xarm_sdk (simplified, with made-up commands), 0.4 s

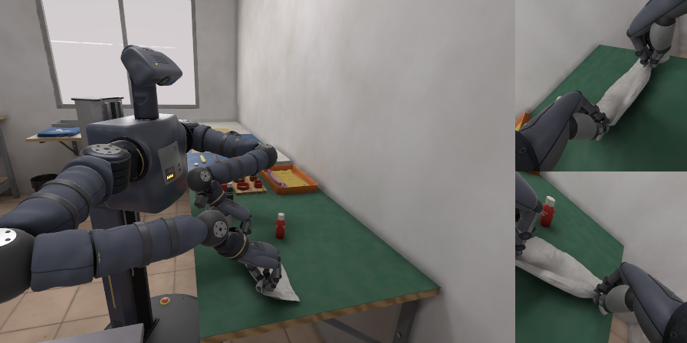R 468 -229 55, 10 10 -99, 85 50 13, 0, tips 16 41 125, 22 53 126, 3 48 126, -13 47 122, -27 49 109. L 367 -84 57, 6 -2 -100, -97 -22 -5, 0, tips 15 -41 126, 23 -53 126, 5 -49 126, -13 -47 122, -28 -49 109. Base. Camera 542 -766 522, -17 93 -33, 98 19 3
right.set_servo_cartesian([467.8, -228.7, 55.3, 172.4, -2.1, 120.7])
right.set_gripper_position(0)
right.move_thumb(15.9, 41.1, 124.9)
right.move_index(22.0, 53.1, 126.5)
right.move_middle(3.0, 47.9, 125.6)
right.move_ring(-12.6, 47.2, 121.6)
right.move_little(-27.1, 49.1, 109.4)
left.set_servo_cartesian([367.1, -83.6, 56.7, -177.0, -1.6, -77.6])
left.set_gripper_position(0)
left.move_thumb(15.4, -40.6, 125.6)
left.move_index(22.5, -52.6, 126.4)
left.move_middle(5.1, -48.9, 125.8)
left.move_ring(-12.7, -46.9, 121.9)
left.move_little(-27.9, -49.3, 109.2)
base.move(0.0, 0.0, 0.0)

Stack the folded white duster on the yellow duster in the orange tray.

right.set_servo_cartesian([483.4, -223.4, 79.3, 174.9, -2.6, 119.7])
right.move_thumb(22.0, 85.9, 95.8)
right.move_index(18.0, 24.9, 112.3)
right.move_middle(5.8, 35.1, 117.0)
right.move_ring(-12.5, 47.3, 121.4)
right.move_little(-27.0, 49.0, 109.4)
left.set_servo_cartesian([382.3, -77.0, 81.9, -176.9, -1.6, -78.1])
left.move_thumb(22.3, -88.9, 95.3)
left.move_index(17.1, -22.6, 110.5)
left.move_middle(4.9, -35.3, 117.7)
